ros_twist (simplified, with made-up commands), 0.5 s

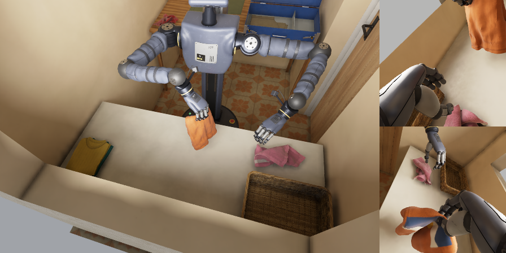R 487 60 271, 0 0 -100, 37 93 0, 0, tips 16 46 121, 21 61 126, 4 59 126, -12 53 122, -28 54 110. L 480 358 182, 20 -17 -97, -73 63 -26, 46, tips 15 -16 124, 21 -77 125, 4 -77 125, -13 -78 122, -28 -80 110. Base. Camera 1107 228 1110, -53 -20 -82, -27 96 -6

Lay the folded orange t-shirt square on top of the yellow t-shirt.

right_twist: {linear: {x: 0.025, y: -0.064, z: 0.007}, angular: {x: -0.01, y: 0.01, z: -0.50}}
right_gripper: {position: 0.000}
right_thumb: {thumb_x: 0.000, thumb_y: 0.000, thumb_z: 0.000}
right_index: {index_x: 0.000, index_y: 0.000, index_z: 0.000}
right_middle: {middle_x: 0.000, middle_y: 0.000, middle_z: 0.000}
right_ring: {ring_x: 0.000, ring_y: 0.000, ring_z: 0.000}
right_little: {little_x: 0.000, little_y: 0.000, little_z: 0.000}
left_twist: {linear: {x: 0.000, y: 0.000, z: 0.000}, angular: {x: 0.00, y: 0.00, z: 0.00}}
left_gripper: {position: 0.046}
left_thumb: {thumb_x: 0.000, thumb_y: 0.000, thumb_z: 0.000}
left_index: {index_x: 0.000, index_y: 0.000, index_z: 0.000}
left_middle: {middle_x: 0.000, middle_y: 0.000, middle_z: 0.000}
left_ring: {ring_x: 0.000, ring_y: 0.000, ring_z: 0.000}
left_little: {little_x: 0.000, little_y: 0.000, little_z: 0.000}
cmd_vel: {linear: {x: 0.000, y: 0.000}, angular: {z: 0.000}}
